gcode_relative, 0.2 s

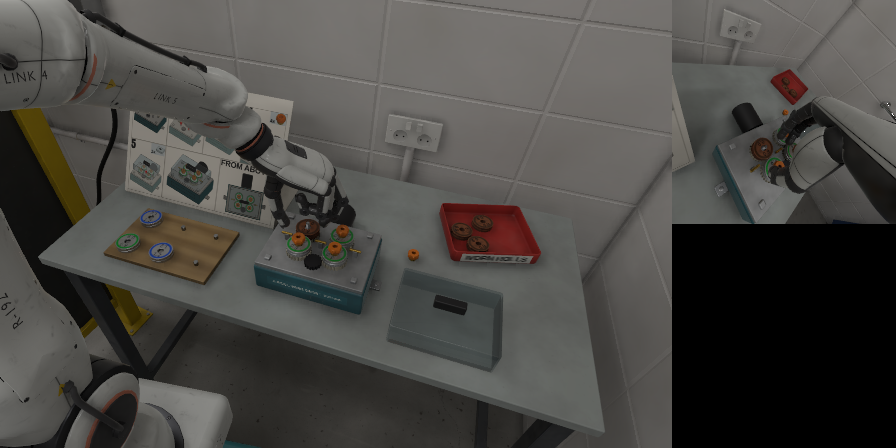R 516 -148 151, -3 -1 -100, 39 -92 0, 54, tips 21 29 176, 34 104 178, 9 104 178, -14 57 94, -31 56 83. Base. Camera -69 -294 699, 72 10 -68, 18 -98 4

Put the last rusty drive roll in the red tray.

G91 G1 X2.8 Y0.6 Z0.0 A0.3 B0.4 C16.5 S54.1
